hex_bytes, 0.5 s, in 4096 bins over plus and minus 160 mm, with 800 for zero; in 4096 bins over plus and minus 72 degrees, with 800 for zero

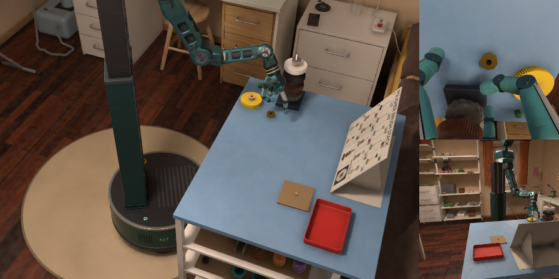R 289 1466 1709, 0 100 0, -67 0 74, 89, tips 0 -78 152, -4 -3 132, -65 37 152. Base. Camera 1545, 1 70 71, 100 -1 0

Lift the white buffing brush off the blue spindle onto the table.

71D9B942086C74B8265468008008007817B1735800800800800800800
